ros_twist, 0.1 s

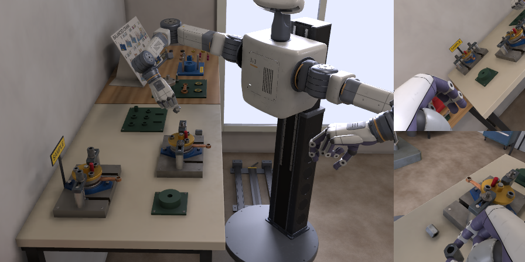R 358 -245 111, -44 4 -90, 24 97 -7, 8, tips 16 30 124, 15 61 126, 7 45 63, -10 43 56, -22 42 51. L 416 527 280, 18 -26 -95, -53 79 -31, 38, tips 15 -20 124, 24 -73 125, 6 -73 125, -10 -40 66, -22 -39 59. Camera 1179 1046 842, -51 -71 -48, -81 59 -1

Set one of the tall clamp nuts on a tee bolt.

right_twist: {linear: {x: 0.109, y: 0.208, z: 0.071}, angular: {x: 0.45, y: 0.89, z: -0.38}}
right_gripper: {position: 0.000}
right_thumb: {thumb_x: 0.000, thumb_y: 0.000, thumb_z: 0.000}
right_index: {index_x: 0.000, index_y: 0.000, index_z: 0.000}
right_middle: {middle_x: 0.000, middle_y: 0.000, middle_z: 0.000}
right_ring: {ring_x: 0.000, ring_y: 0.000, ring_z: 0.000}
right_little: {little_x: 0.000, little_y: 0.000, little_z: 0.000}
left_twist: {linear: {x: 0.000, y: 0.000, z: 0.000}, angular: {x: 0.00, y: 0.00, z: 0.00}}
left_gripper: {position: 0.038}
left_thumb: {thumb_x: 0.000, thumb_y: 0.000, thumb_z: 0.000}
left_index: {index_x: 0.000, index_y: 0.000, index_z: 0.000}
left_middle: {middle_x: 0.000, middle_y: 0.000, middle_z: 0.000}
left_ring: {ring_x: 0.000, ring_y: 0.000, ring_z: 0.000}
left_little: {little_x: 0.000, little_y: 0.000, little_z: 0.000}
